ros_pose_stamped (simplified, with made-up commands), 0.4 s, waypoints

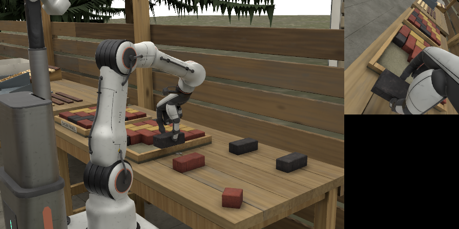R 481 281 121, -1 -2 -100, 0 100 -2, 32, tips 21 30 177, 21 103 178, 9 63 89, -14 60 80, -31 59 73. Base. Camera -478 -1096 630, 56 79 -25, 81 -59 -3
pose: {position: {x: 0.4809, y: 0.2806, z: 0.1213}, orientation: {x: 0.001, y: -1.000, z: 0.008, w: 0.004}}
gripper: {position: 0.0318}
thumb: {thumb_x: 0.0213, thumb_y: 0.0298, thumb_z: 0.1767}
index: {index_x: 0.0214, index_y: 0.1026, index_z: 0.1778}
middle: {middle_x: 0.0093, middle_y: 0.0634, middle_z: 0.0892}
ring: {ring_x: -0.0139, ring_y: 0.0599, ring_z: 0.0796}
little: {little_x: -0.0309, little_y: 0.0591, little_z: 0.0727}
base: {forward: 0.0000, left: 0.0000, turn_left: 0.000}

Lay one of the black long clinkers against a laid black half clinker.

pose: {position: {x: 0.4578, y: 0.4297, z: 0.1177}, orientation: {x: 0.005, y: -1.000, z: 0.000, w: 0.000}}
gripper: {position: 0.0166}
thumb: {thumb_x: 0.0245, thumb_y: 0.0691, thumb_z: 0.1656}
index: {index_x: 0.0264, index_y: 0.0655, index_z: 0.1667}
middle: {middle_x: 0.0094, middle_y: 0.0629, middle_z: 0.0894}
ring: {ring_x: -0.0144, ring_y: 0.0597, ring_z: 0.0794}
little: {little_x: -0.0303, little_y: 0.0589, little_z: 0.0730}
base: {forward: 0.0000, left: -0.0001, turn_left: 0.000}
